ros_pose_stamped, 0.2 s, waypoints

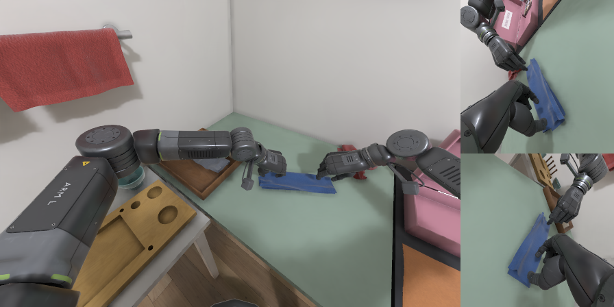R 581 -237 822, 30 5 -95, -10 100 2, 21, tips 15 22 124, 15 72 125, 7 43 74, -10 40 66, -21 39 60. L 563 -40 822, 38 4 -93, -9 100 0, 21, tips 15 -21 124, 15 -72 125, 7 -43 74, -10 -40 66, -22 -39 60. Base. Head 12 32. Camera 171 17 1263, 73 17 -66, 20 -98 -4
right_pose: {position: {x: 0.5811, y: -0.2365, z: 0.8216}, orientation: {x: -0.046, y: 0.987, z: 0.016, w: 0.151}}
right_gripper: {position: 0.0208}
right_thumb: {thumb_x: 0.0152, thumb_y: 0.0219, thumb_z: 0.1242}
right_index: {index_x: 0.0150, index_y: 0.0721, index_z: 0.1254}
right_middle: {middle_x: 0.0065, middle_y: 0.0434, middle_z: 0.0742}
right_ring: {ring_x: -0.0099, ring_y: 0.0400, ring_z: 0.0661}
right_little: {little_x: -0.0210, little_y: 0.0387, little_z: 0.0597}
left_pose: {position: {x: 0.5628, y: -0.0397, z: 0.8220}, orientation: {x: -0.047, y: 0.980, z: 0.009, w: 0.193}}
left_gripper: {position: 0.0212}
left_thumb: {thumb_x: 0.0152, thumb_y: -0.0214, thumb_z: 0.1242}
left_index: {index_x: 0.0148, index_y: -0.0721, index_z: 0.1251}
left_middle: {middle_x: 0.0067, middle_y: -0.0431, middle_z: 0.0737}
left_ring: {ring_x: -0.0101, ring_y: -0.0403, ring_z: 0.0661}
left_little: {little_x: -0.0215, little_y: -0.0394, little_z: 0.0599}
base: {forward: 0.0000, left: 0.0000, turn_left: 0.000}
head: {pan: 0.202, tilt: 0.550}

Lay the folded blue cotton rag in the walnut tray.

right_pose: {position: {x: 0.5810, y: -0.2365, z: 0.8217}, orientation: {x: -0.047, y: 0.987, z: 0.017, w: 0.151}}
right_gripper: {position: 0.0207}
right_thumb: {thumb_x: 0.0150, thumb_y: 0.0215, thumb_z: 0.1241}
right_index: {index_x: 0.0147, index_y: 0.0724, index_z: 0.1248}
right_middle: {middle_x: 0.0057, middle_y: 0.0430, middle_z: 0.0739}
right_ring: {ring_x: -0.0100, ring_y: 0.0406, ring_z: 0.0653}
right_little: {little_x: -0.0207, little_y: 0.0386, little_z: 0.0598}
left_pose: {position: {x: 0.5616, y: -0.0400, z: 0.8211}, orientation: {x: -0.047, y: 0.980, z: 0.009, w: 0.193}}
left_gripper: {position: 0.0211}
left_thumb: {thumb_x: 0.0152, thumb_y: -0.0210, thumb_z: 0.1239}
left_index: {index_x: 0.0147, index_y: -0.0718, index_z: 0.1250}
left_middle: {middle_x: 0.0066, middle_y: -0.0434, middle_z: 0.0731}
left_ring: {ring_x: -0.0102, ring_y: -0.0407, ring_z: 0.0653}
left_little: {little_x: -0.0213, little_y: -0.0393, little_z: 0.0593}
base: {forward: 0.0001, left: 0.0001, turn_left: 0.000}
